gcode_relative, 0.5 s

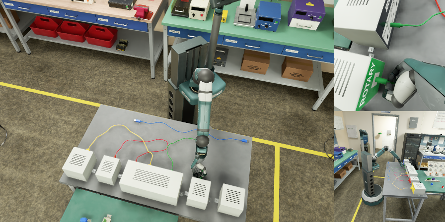R 621 -358 892, 86 -1 -52, -47 -44 -77, 0, tips 17 36 105, 19 56 106, 7 43 70. Base. Camera 1067 -869 2369, -53 31 -79, 51 86 0

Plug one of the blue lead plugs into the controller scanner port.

G91 G1 X-15.8 Y10.4 Z6.6 A0.0 B0.0 C0.0 S11.3
M100 (thumb) 0.1 -2.7 0.0
M100 (index) 0.1 3.0 0.6
M100 (middle) 0.0 -0.4 1.4
M100 (base) 0.1 0.0 0.0
